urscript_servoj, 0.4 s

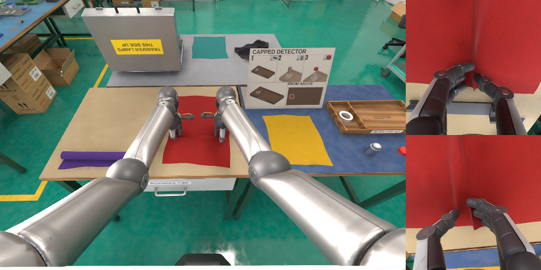R joints 47 -11 -9 38 11 -85 5, 693 -88 818, 2 1 -100, 100 -2 2, 25, tips 0 -36 145, 23 -3 145, 0 7 146, -23 21 146. L joints 44 -8 -8 44 10 -88 -1, 687 132 819, 0 0 -100, -100 3 0, 15, tips 0 10 146, 23 -7 147, 0 -23 146, -23 -20 146. Torso joints 804. Base. Head 0 52. Camera 129 0 1524, 62 0 -79, 0 -100 0
servoj([0.8225, -0.1966, -0.1521, 0.6580, 0.1932, -1.4753, 0.0792]) # right
rq_move(203) # right
set_thumb([0.000, -0.036, 0.145]) # right
set_index([0.023, -0.003, 0.145]) # right
set_middle([0.000, 0.007, 0.146]) # right
set_ring([-0.023, 0.021, 0.146]) # right
servoj([0.7665, -0.1341, -0.1357, 0.7730, 0.1790, -1.5441, -0.0145]) # left
rq_move(225) # left
set_thumb([0.000, 0.010, 0.146]) # left
set_index([0.023, -0.007, 0.147]) # left
set_middle([0.000, -0.023, 0.146]) # left
set_ring([-0.023, -0.020, 0.146]) # left
set_torso([0.804])
set_base([0.000, 0.000, 0.0000])
set_head([-0.0024, 0.9007])

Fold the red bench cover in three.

servoj([0.8218, -0.1961, -0.1518, 0.6549, 0.1929, -1.4701, 0.0797]) # right
rq_move(249) # right
set_thumb([0.000, -0.022, 0.142]) # right
set_index([0.023, -0.007, 0.143]) # right
set_middle([0.000, -0.001, 0.144]) # right
set_ring([-0.023, 0.013, 0.145]) # right
servoj([0.7655, -0.1338, -0.1352, 0.7692, 0.1777, -1.5360, -0.0151]) # left
rq_move(255) # left
set_thumb([0.000, -0.004, 0.139]) # left
set_index([0.023, 0.000, 0.143]) # left
set_middle([0.000, -0.016, 0.144]) # left
set_ring([-0.023, -0.013, 0.144]) # left
